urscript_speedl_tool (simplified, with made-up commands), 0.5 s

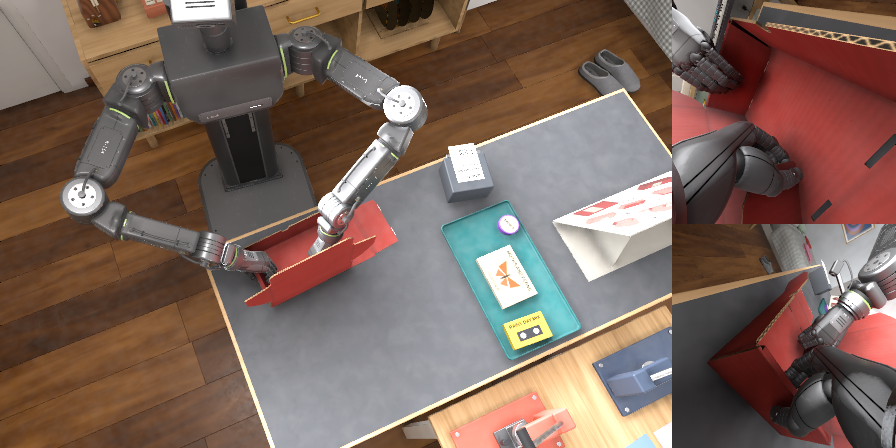R -161 1395 395, 11 92 -37, 93 5 38, 16, tips 10 26 103, 17 54 103, 4 55 104, -10 54 102, -23 56 92. L 19 1424 444, 41 89 -22, 83 -26 49, 0, tips 21 -35 104, 17 -45 101, 4 -37 90, -10 -97 100, -24 -87 86. Base. Camera 1440, 2 93 36, 100 -3 0

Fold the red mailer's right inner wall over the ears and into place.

right: speedl(in_tool([-0.001, -0.005, -0.002, -0.44, 0.01, 0.18]), a=5)
right: rq_move(253)
right: set_thumb([0.000, 0.000, 0.000])
right: set_index([0.000, 0.000, 0.000])
right: set_middle([0.000, 0.000, 0.000])
right: set_ring([0.000, -0.008, -0.004])
right: set_little([0.000, 0.000, 0.000])
left: speedl(in_tool([0.000, 0.001, 0.000, 0.00, 0.00, 0.00]), a=5)
left: rq_move(255)
left: set_thumb([0.000, 0.000, 0.000])
left: set_index([0.000, 0.000, 0.000])
left: set_middle([0.000, 0.000, 0.000])
left: set_ring([0.000, 0.019, 0.009])
left: set_little([0.000, 0.000, 0.000])
set_base([0.000, 0.000, 0.000])
